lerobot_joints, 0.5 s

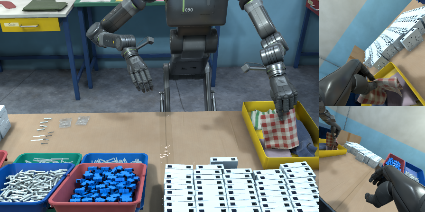R joints 1 52 -9 124 41 -43 28, 449 -240 145, 31 32 -90, 91 16 38, 32, tips 15 23 124, 21 70 125, 4 71 125, -13 71 122, -28 73 109. L joints 51 19 -34 72 11 -62 23, 693 214 150, 26 15 -95, -96 5 -26, 0, tips 14 -37 125, 17 -52 126, 6 -45 63, -10 -43 56, -22 -42 51. Torso joints 300. Base. Camera 1644 -238 808, -85 3 -53, 4 100 -1
{"right_j1.pos": 0.9, "right_j2.pos": 51.6, "right_j3.pos": -9.5, "right_j4.pos": 123.9, "right_j5.pos": 41.0, "right_j6.pos": -42.9, "right_j7.pos": 28.2, "right_grip.pos": 33, "right_thumb_x.pos": 14.7, "right_thumb_y.pos": 23.2, "right_thumb_z.pos": 124.3, "right_index_x.pos": 20.9, "right_index_y.pos": 70.0, "right_index_z.pos": 125.2, "right_middle_x.pos": 4.0, "right_middle_y.pos": 70.5, "right_middle_z.pos": 125.4, "right_ring_x.pos": -12.6, "right_ring_y.pos": 70.9, "right_ring_z.pos": 121.9, "right_little_x.pos": -27.6, "right_little_y.pos": 72.8, "right_little_z.pos": 109.1, "left_j1.pos": 51.3, "left_j2.pos": 19.0, "left_j3.pos": -34.1, "left_j4.pos": 72.1, "left_j5.pos": 10.9, "left_j6.pos": -61.9, "left_j7.pos": 23.4, "left_grip.pos": 0, "left_thumb_x.pos": 14.5, "left_thumb_y.pos": -36.7, "left_thumb_z.pos": 125.5, "left_index_x.pos": 16.6, "left_index_y.pos": -52.0, "left_index_z.pos": 125.7, "left_middle_x.pos": 6.3, "left_middle_y.pos": -44.8, "left_middle_z.pos": 62.8, "left_ring_x.pos": -10.0, "left_ring_y.pos": -43.2, "left_ring_z.pos": 55.6, "left_little_x.pos": -21.9, "left_little_y.pos": -41.7, "left_little_z.pos": 50.9, "t1.pos": 299.6, "forward.pos": 0.0, "left.pos": 0.0, "turn_left.pos": 0.0}

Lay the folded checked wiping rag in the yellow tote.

{"right_j1.pos": 0.9, "right_j2.pos": 51.6, "right_j3.pos": -9.5, "right_j4.pos": 123.9, "right_j5.pos": 41.0, "right_j6.pos": -42.9, "right_j7.pos": 28.2, "right_grip.pos": 34, "right_thumb_x.pos": 14.8, "right_thumb_y.pos": 23.1, "right_thumb_z.pos": 124.3, "right_index_x.pos": 20.9, "right_index_y.pos": 70.1, "right_index_z.pos": 125.1, "right_middle_x.pos": 4.0, "right_middle_y.pos": 70.7, "right_middle_z.pos": 125.3, "right_ring_x.pos": -12.5, "right_ring_y.pos": 70.5, "right_ring_z.pos": 121.8, "right_little_x.pos": -27.5, "right_little_y.pos": 72.4, "right_little_z.pos": 109.1, "left_j1.pos": 45.4, "left_j2.pos": 22.1, "left_j3.pos": -33.5, "left_j4.pos": 81.6, "left_j5.pos": 8.6, "left_j6.pos": -62.7, "left_j7.pos": 26.0, "left_grip.pos": 1, "left_thumb_x.pos": 16.5, "left_thumb_y.pos": -55.7, "left_thumb_z.pos": 118.9, "left_index_x.pos": 19.6, "left_index_y.pos": -35.2, "left_index_z.pos": 119.1, "left_middle_x.pos": 6.4, "left_middle_y.pos": -44.8, "left_middle_z.pos": 62.7, "left_ring_x.pos": -10.0, "left_ring_y.pos": -42.8, "left_ring_z.pos": 55.8, "left_little_x.pos": -21.5, "left_little_y.pos": -41.7, "left_little_z.pos": 50.9, "t1.pos": 299.5, "forward.pos": 0.0, "left.pos": 0.1, "turn_left.pos": 0.0}
